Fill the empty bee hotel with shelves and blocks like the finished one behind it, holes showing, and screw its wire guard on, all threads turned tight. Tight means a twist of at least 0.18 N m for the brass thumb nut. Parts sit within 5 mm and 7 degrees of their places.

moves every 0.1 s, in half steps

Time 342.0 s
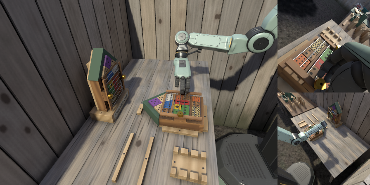C537 R548630427498600500492500400024t520534649i530577650m508578650r487548580e628572432

R501502498500482497500t500499500i500494500m500495500
Rt500502499i500499499m500499499
Rt500508498i500498499m500499499r500500498
R502500501501506498500t501514496i499497498m500497498r500500496
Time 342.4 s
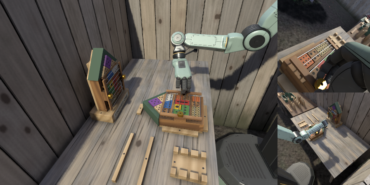C537 R548631427499600500500500400022t519534649i531574650m508575649r487548579e625571433

R500500500501538498500i499495498m500496498
R501500498501572498500t502513497i499494498m500495498r500500496
R504498498501586498500r500500497
R502498497500588500500r500500497
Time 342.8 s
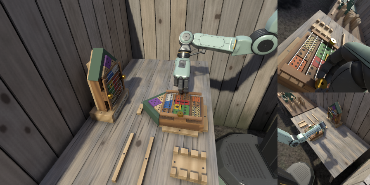C537 R548631427501600501457501410019t518536648i530574649m508575649r487548574e637577430

R501500498502584501500r500501497
R501500498502578501500
R501498498500574503500t504512497m499494498r500501497
R501498498500568503500
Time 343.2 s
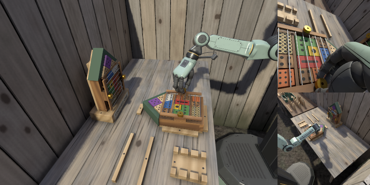C537 R548631427502600500413501450019t518536648i530574649m508575649r487549571e653582424

R501500498502564501500r500501497
R501500498502562501500
R501498498502560501500
R501498498502558501500t503511497r500502499
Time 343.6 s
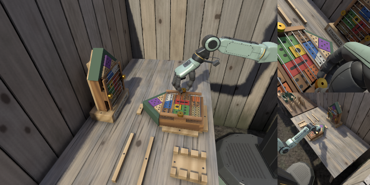C537 R548631427501600500400501495019t519536648i530574649m507575649r487550568e662584420

R501500498502556501500
R501498498503556500500
R500498497503558500500
R498500499502560501500
